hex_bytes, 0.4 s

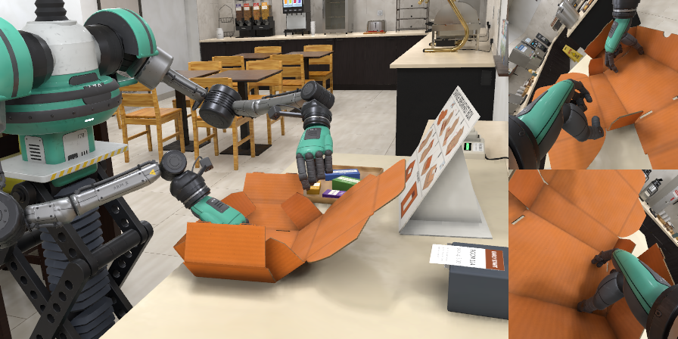R -68 479 999, 3 100 0, 92 -3 -40, 87, tips 16 -5 124, 24 97 126, 6 97 125, -10 40 66, -21 39 60. L 103 383 1118, 6 99 -14, 28 12 95, 19, tips 17 -23 106, 17 -71 107, 7 -43 74, -10 -40 66, -21 -39 59. Base. Camera 495, -2 28 96, 100 5 0

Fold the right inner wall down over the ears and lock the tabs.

8057FF84B81C8058031987FB81C80780080080080080080080080080080080080091094C9347DD77A64CDC680081E8078007F38077F37F780A8017FE8037FD80380A800800800
